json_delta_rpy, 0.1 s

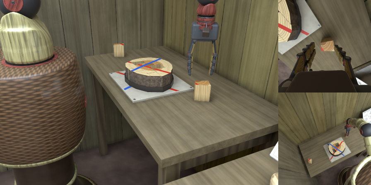R 653 -15 125, 0 1 -100, 95 -31 0, 66. Base. Camera 258 -904 497, 15 88 -44, 98 -17 -1

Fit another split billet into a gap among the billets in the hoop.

{"arm": {"position": {"x": 1.6, "y": -2.7, "z": -4.1}}}
